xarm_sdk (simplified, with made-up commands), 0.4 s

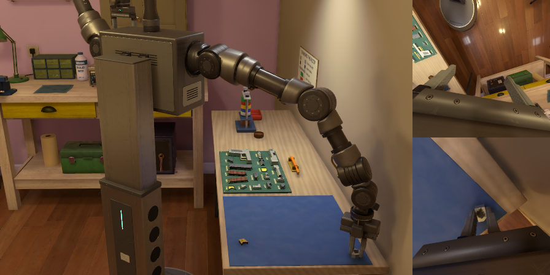R 53 -807 10, 0 0 -100, 1 -100 0, 20. L 366 429 578, 0 0 -100, 0 100 0, 110. Base. Camera -1204 -1049 863, 78 51 -36, 54 -84 0
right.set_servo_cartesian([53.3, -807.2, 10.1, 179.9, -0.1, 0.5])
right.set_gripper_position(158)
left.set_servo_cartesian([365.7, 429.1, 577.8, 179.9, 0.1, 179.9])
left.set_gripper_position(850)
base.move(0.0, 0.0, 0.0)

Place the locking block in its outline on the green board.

right.set_servo_cartesian([53.4, -807.4, 17.6, 179.9, -0.2, 0.5])
right.set_gripper_position(96)
left.set_servo_cartesian([365.7, 429.2, 577.7, 179.9, 0.1, 179.9])
base.move(0.0, -0.1, 0.0)
